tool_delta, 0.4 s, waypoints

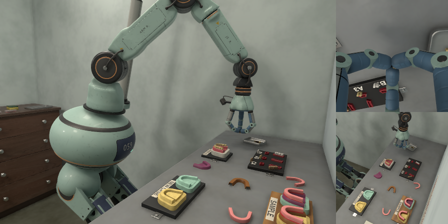R 291 219 871, 0 100 0, 98 0 18, 3, tips 0 -9 133, 8 3 132, -10 6 133. Base. Camera 1008, 0 16 99, 100 -2 0

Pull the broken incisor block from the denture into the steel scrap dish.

R540570517499500518512t500519481i474493475m524482471
